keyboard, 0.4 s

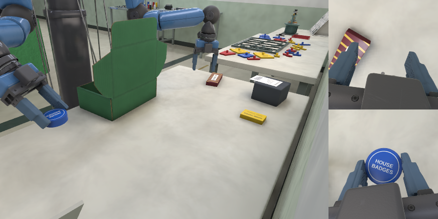R -251 273 475, 68 73 -12, -26 8 -96, 55. L 193 316 1024, -2 100 -3, -100 -2 -2, 77. Base. Camera 408, 2 47 88, 100 -4 0

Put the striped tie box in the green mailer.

R> d4 w11 k1 q3 x8 L> d5 w6 e2 x1 B 2 3 -1.0
